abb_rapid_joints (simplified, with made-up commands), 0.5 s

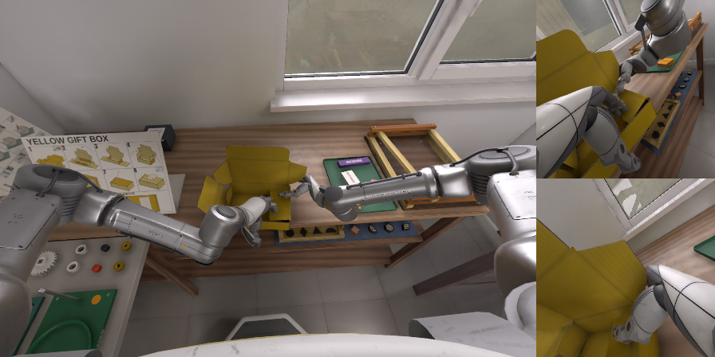R joints 55 54 -95 108 138 36 17, 598 -96 76, 20 91 -36, 97 -24 -8, 58, tips 13 14 133, 25 88 135, 7 88 135, -11 88 132. L joints 59 40 -107 122 -6 -58 103, 456 -22 66, 4 -19 -98, -84 53 -14, 87, tips 10 0 134, 25 -103 135, 7 -103 136, -11 -103 131. Torso joints 809. Base. Camera 132 -6 702, 62 -5 -78, -8 -100 0
T_ROB_R: MoveAbsJ [54.9,53.7,-95.3,108.4,138.0,36.2,17.2], v10, fine, tool0;
T_ROB_R: g_MoveTo 57.6;
T_ROB_R: Set_thumb [12.6,13.7,133.4];
T_ROB_R: Set_index [24.7,87.6,135.3];
T_ROB_R: Set_middle [7.0,87.5,135.4];
T_ROB_R: Set_ring [-11.4,88.2,131.6];
T_ROB_L: MoveAbsJ [59.0,39.6,-106.8,121.8,-6.0,-57.6,102.9], v10, fine, tool0;
T_ROB_L: g_MoveTo 86.9;
T_ROB_L: Set_thumb [10.3,0.4,133.8];
T_ROB_L: Set_index [25.2,-102.8,135.2];
T_ROB_L: Set_middle [6.9,-102.6,135.6];
T_ROB_L: Set_ring [-11.5,-102.8,131.2];
Set_torso [809.0];
Set_base [0.0,0.0,0.0];

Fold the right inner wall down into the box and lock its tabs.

T_ROB_R: MoveAbsJ [54.8,53.6,-95.3,108.3,137.6,36.2,17.2], v10, fine, tool0;
T_ROB_R: g_MoveTo 62.2;
T_ROB_R: Set_thumb [12.1,10.8,133.8];
T_ROB_R: Set_index [24.7,89.8,135.3];
T_ROB_R: Set_middle [7.0,89.4,135.4];
T_ROB_R: Set_ring [-11.4,90.4,131.6];
T_ROB_L: MoveAbsJ [57.5,38.6,-107.2,119.3,-7.6,-56.4,103.3], v40, fine, tool0;
T_ROB_L: g_MoveTo 86.8;
T_ROB_L: Set_thumb [10.5,-0.2,133.9];
T_ROB_L: Set_index [25.1,-102.3,135.3];
T_ROB_L: Set_middle [6.8,-102.2,134.8];
T_ROB_L: Set_ring [-11.4,-102.9,131.2];
